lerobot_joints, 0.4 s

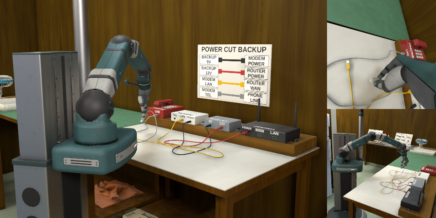R joints -93 51 61 52 -13, 21 659 107, 15 -34 -93, -22 90 -37, 0, tips 17 36 124, 16 57 126, 6 45 63. Torso joints 575. Base. Camera 543 -1065 453, -23 96 -17, 97 24 -1
{"j1.pos": -92.8, "j2.pos": 51.4, "j3.pos": 60.5, "j4.pos": 52.4, "j5.pos": -12.9, "grip.pos": 0, "thumb_x.pos": 16.7, "thumb_y.pos": 35.5, "thumb_z.pos": 124.3, "index_x.pos": 15.9, "index_y.pos": 57.0, "index_z.pos": 125.7, "middle_x.pos": 6.4, "middle_y.pos": 44.9, "middle_z.pos": 63.0, "t1.pos": 575.3, "forward.pos": 0.0, "left.pos": 0.0, "turn_left.pos": 0.0}

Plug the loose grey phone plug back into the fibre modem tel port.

{"j1.pos": -94.2, "j2.pos": 57.0, "j3.pos": 49.2, "j4.pos": 64.0, "j5.pos": -40.2, "grip.pos": 0, "thumb_x.pos": 17.4, "thumb_y.pos": 42.9, "thumb_z.pos": 122.1, "index_x.pos": 17.0, "index_y.pos": 49.5, "index_z.pos": 123.3, "middle_x.pos": 6.4, "middle_y.pos": 44.9, "middle_z.pos": 63.2, "t1.pos": 575.3, "forward.pos": 0.0, "left.pos": 0.0, "turn_left.pos": 0.0}
